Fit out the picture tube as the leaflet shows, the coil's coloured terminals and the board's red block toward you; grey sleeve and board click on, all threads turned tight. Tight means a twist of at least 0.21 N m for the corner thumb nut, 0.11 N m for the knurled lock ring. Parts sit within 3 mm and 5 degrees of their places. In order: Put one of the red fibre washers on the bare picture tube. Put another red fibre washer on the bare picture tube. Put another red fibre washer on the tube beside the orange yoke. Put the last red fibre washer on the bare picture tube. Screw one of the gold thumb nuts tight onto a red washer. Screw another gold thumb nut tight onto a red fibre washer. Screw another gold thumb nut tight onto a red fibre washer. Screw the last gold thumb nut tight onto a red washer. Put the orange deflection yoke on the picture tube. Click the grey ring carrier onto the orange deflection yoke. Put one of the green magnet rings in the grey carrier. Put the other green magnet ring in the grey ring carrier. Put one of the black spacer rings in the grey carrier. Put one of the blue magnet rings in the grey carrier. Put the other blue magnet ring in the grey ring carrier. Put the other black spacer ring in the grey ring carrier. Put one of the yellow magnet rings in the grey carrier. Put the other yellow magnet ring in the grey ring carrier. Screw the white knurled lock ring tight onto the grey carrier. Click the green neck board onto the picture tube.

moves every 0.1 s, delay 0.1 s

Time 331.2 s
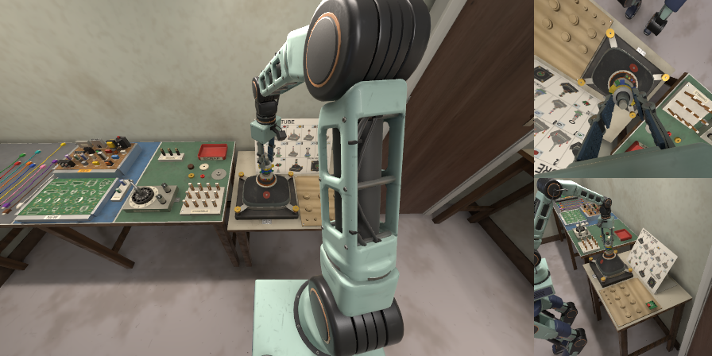C548 R499619383500600500430500428041e523509308

R500500500500553500500
R500500500500553500500
R500500500500553500500
R500500500500552500500e486501496
R500500500500553500500
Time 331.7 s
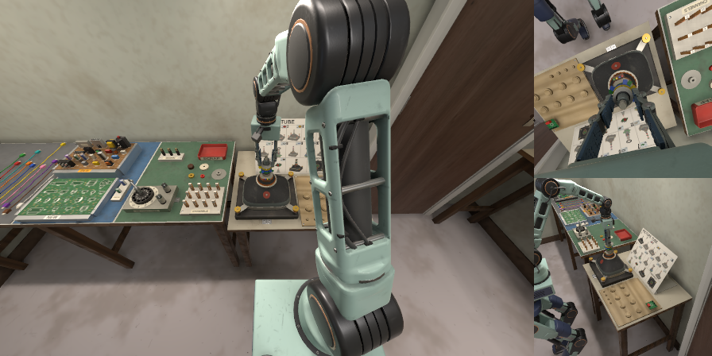C548 R499619383499600500402499521041e518509307

R500500500500553499500
R500500500500553499500
R500500500500553500500
R500500500500554500500
R500500500500553500500
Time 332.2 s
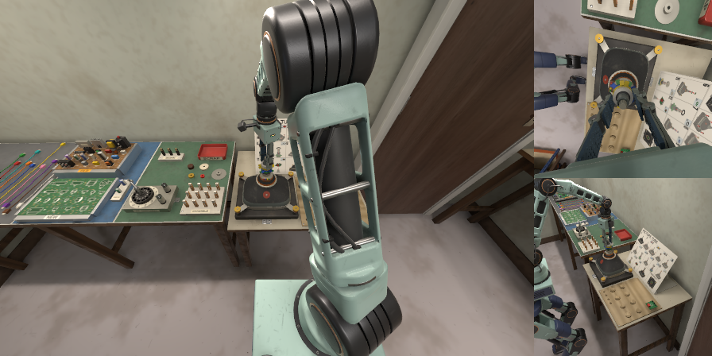C548 R499619383499600500466500594041e511510305

R500500500500553499500
R500500500500553499500
R500500500500553500500
R500500500500553500500
R500500500500541500500
